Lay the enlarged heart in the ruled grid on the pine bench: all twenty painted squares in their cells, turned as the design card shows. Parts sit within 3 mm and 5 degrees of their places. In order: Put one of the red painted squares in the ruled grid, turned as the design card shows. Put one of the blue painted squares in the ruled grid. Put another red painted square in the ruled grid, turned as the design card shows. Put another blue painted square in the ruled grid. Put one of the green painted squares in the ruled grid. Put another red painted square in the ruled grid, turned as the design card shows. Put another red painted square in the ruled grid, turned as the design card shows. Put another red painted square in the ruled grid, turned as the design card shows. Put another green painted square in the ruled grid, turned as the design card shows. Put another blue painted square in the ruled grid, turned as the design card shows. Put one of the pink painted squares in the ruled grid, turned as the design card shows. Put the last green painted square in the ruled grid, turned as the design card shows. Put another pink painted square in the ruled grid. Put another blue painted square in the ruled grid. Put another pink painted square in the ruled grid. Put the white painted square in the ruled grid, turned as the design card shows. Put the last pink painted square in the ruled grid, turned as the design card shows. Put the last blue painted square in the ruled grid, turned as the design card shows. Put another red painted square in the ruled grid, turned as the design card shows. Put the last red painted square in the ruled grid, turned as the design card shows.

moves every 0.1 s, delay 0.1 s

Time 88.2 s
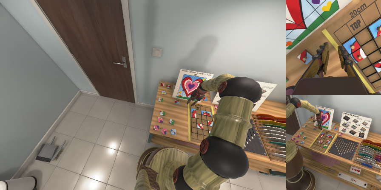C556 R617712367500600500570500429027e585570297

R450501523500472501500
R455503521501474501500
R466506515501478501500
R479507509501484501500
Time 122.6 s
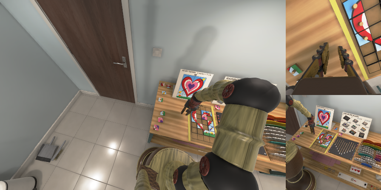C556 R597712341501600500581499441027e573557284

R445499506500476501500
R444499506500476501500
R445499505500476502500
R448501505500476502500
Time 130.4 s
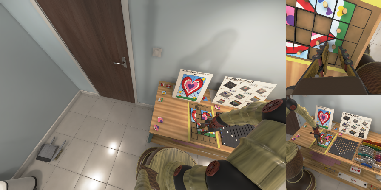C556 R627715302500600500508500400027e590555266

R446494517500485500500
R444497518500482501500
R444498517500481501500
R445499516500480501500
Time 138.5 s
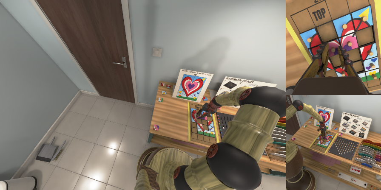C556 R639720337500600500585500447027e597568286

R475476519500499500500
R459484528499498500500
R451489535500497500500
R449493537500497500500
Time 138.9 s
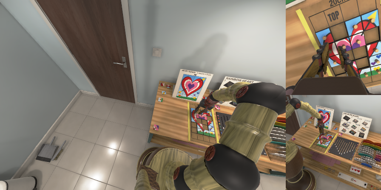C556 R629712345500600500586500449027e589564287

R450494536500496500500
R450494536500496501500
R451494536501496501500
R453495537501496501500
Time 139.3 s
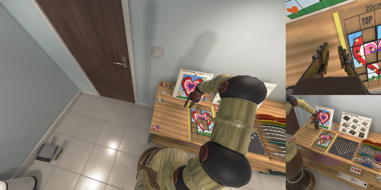C556 R607709360501600499588499453027e578564294

R454496539501496501500
R456495542501497501500
R458495543500497501500
R459494544500496501500
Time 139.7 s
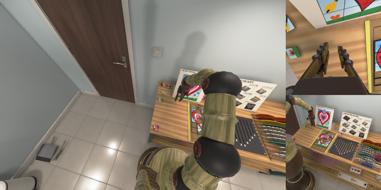C556 R587708378501600500591499458027e568568302

R461496546501496501500
R463499546502496501500
R467506543501496501500
R472513538501496500500
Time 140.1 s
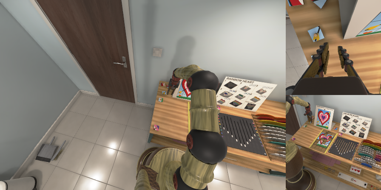C556 R570707398500600499593499463027e559576312

R482518525501497500500
R491518511501498501500
R499510502
R501502499
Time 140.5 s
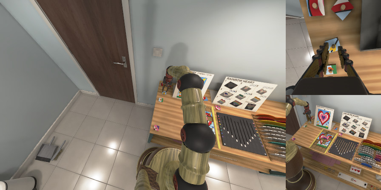C557 R562714409500600499595499468027e555588320

hold
hold
hold
hold
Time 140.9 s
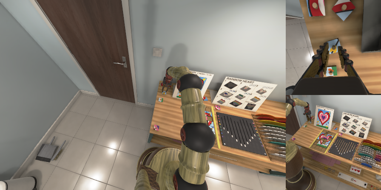C556 R561715410500600500595500468027e555589321

R502498498
hold
hold
hold
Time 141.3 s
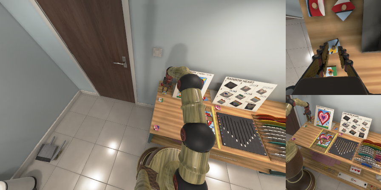C556 R562715409500600500595500468027e555588321

R501505497
R501511496501500500473
R501512496
R501506498
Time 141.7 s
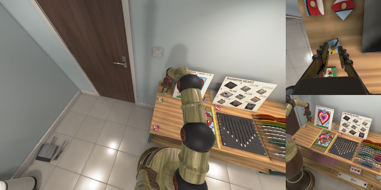C556 R562718409500600500595500468027e556590321

R501502498500500500500
hold
hold
hold
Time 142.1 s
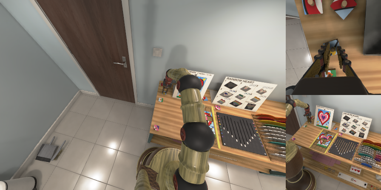C556 R562720409500600500595500468016e556591321

hold
hold
R501485498
R503472494
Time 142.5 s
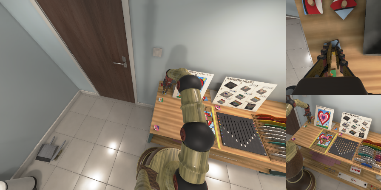C556 R562720409500600500595500468009e556591321

R509464480
R517468464500501500500
R524478454499502500500
R527488450499502500500
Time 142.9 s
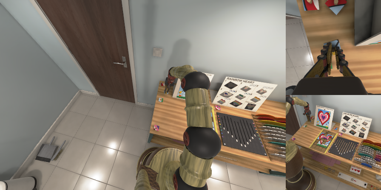C556 R566708401500600501595500467008e558578313

R529496449499502500500
R530498449499502500500
R531500449498502500500
R532500449499503500500
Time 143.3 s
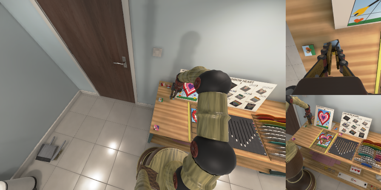C556 R578706380500600501594501465008e563566301

R533500449
R533500450499502499500
R532501451499502499500
R533502451499502500500
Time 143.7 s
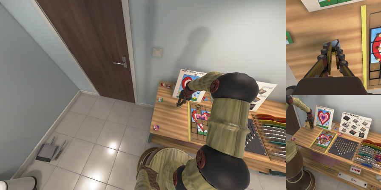C556 R591706359500600501592501461008e570559291

R534502451499503500500
R534502451
R533503451499502499500
R533504452499502499500
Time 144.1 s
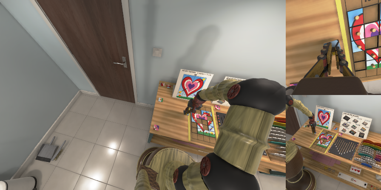C556 R605708338499600501591501458008e577555281

R531506454499502499500
R528509460
R518513473499501499500
R509516486
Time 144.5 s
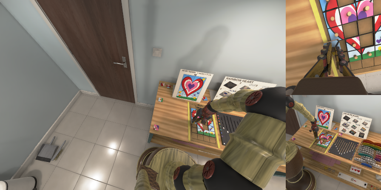C556 R619711320499600501590501456008e584554273

R503511495
hold
hold
hold
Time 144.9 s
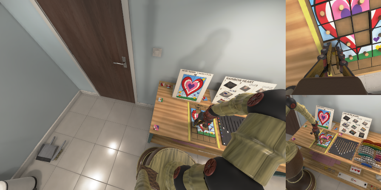C556 R621716316500600500589500455008e587557274

hold
hold
hold
R499499500
hold
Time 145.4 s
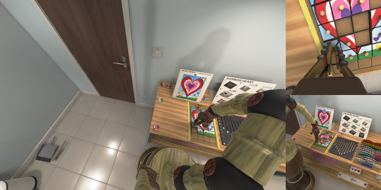C556 R621716316500600500590500455008e587557274

hold
hold
R499501499501501500500
R499504499501502500500
R499506499
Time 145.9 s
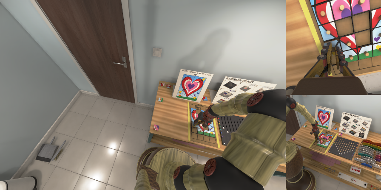C556 R621716316500600500589500455008e587557274

R500505500
R500504499500500500500
R500503499500500500518
hold
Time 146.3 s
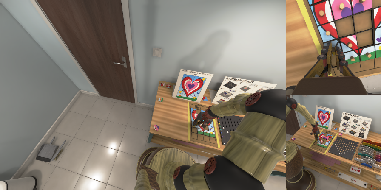C556 R621719316500600500589500454008e588559275

hold
R499499499
hold
hold
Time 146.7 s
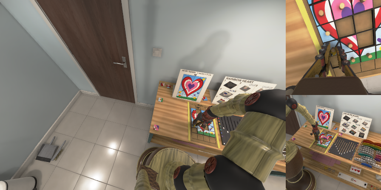C556 R621720316500600500589500454020e588559276

hold
hold
R495487499
R487478498
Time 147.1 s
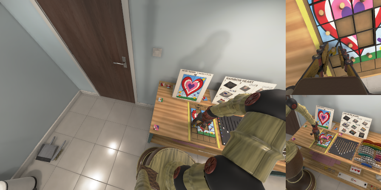C556 R621719316500600500589500454027e588559276

R470478498
R453487496
R445494496
R443497496
